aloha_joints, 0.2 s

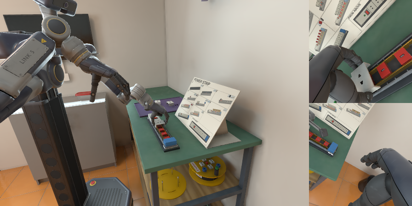R joints 85 81 -42 134 95 -100 35, 322 -261 312, 0 0 -100, 98 17 0, 96, tips 15 -12 123, 21 106 124, 4 106 125, -13 107 122, -28 104 102. L joints 5 41 -64 88 -2 -103 64, 491 34 54, -4 18 -98, -97 -25 0, 49, tips 15 -14 125, 24 -78 125, 6 -79 125, -10 -42 56, -22 -42 51. Torso joints 559. Base. Camera 484 -765 454, -2 95 -33, 100 0 -6
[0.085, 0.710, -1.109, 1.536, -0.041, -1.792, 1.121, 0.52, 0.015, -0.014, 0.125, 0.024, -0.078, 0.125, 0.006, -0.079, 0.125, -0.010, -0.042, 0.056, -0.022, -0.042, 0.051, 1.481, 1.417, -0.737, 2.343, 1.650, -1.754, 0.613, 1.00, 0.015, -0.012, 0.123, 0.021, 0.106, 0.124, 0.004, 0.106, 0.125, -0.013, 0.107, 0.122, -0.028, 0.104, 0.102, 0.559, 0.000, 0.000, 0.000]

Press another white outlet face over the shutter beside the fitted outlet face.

[0.096, 0.699, -1.114, 1.542, -0.049, -1.793, 1.124, 0.36, 0.018, -0.055, 0.112, 0.022, -0.056, 0.120, 0.005, -0.057, 0.118, -0.010, -0.042, 0.056, -0.022, -0.041, 0.051, 1.481, 1.417, -0.737, 2.343, 1.650, -1.754, 0.614, 1.00, 0.015, -0.012, 0.123, 0.021, 0.106, 0.124, 0.004, 0.106, 0.125, -0.013, 0.107, 0.122, -0.028, 0.104, 0.102, 0.559, 0.000, 0.000, 0.000]
